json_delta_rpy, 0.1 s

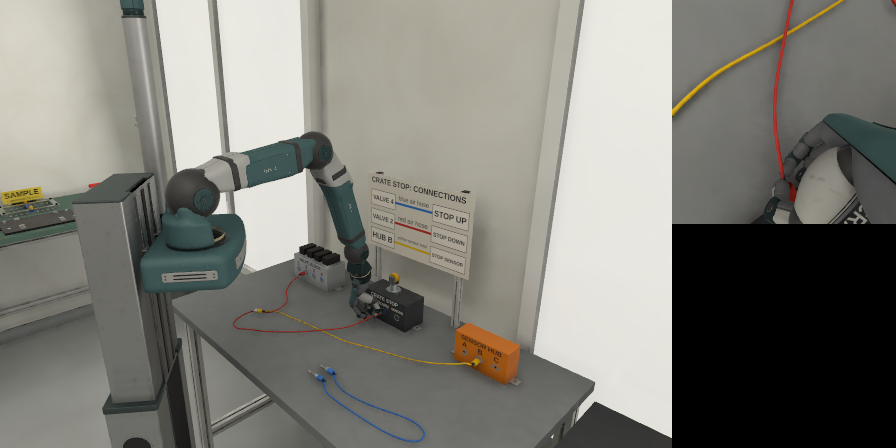R 519 277 852, 62 -26 -74, -54 54 -64, 0, tips 17 35 106, 18 57 108, 6 43 74. Base. Camera 276 -1020 1625, 9 94 -33, 100 -10 -1

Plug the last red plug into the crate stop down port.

{"arm": {"thumb": {"thumb_x": 1.1, "thumb_y": 4.2, "thumb_z": -3.6}, "index": {"index_x": 1.2, "index_y": -3.3, "index_z": -3.7}}}
